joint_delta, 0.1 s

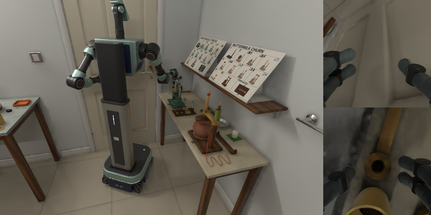R joints 31 8 60 -8 -70 129, 652 -369 52, 33 -27 -91, -64 -77 -1, 54, tips 0 -37 146, 12 35 146, -12 35 146. L joints -51 10 136 6 -63 -87, 242 249 50, 37 -4 -93, 9 100 -1, 54, tips 0 36 146, 12 -35 146, -12 -35 147. Torso joints 759. Base. Camera -1094 -629 758, 85 22 -48, 27 -96 3

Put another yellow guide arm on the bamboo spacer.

R512499452496536505501t500500500i500500500m500500500 Lt500500500i500500500m500500500
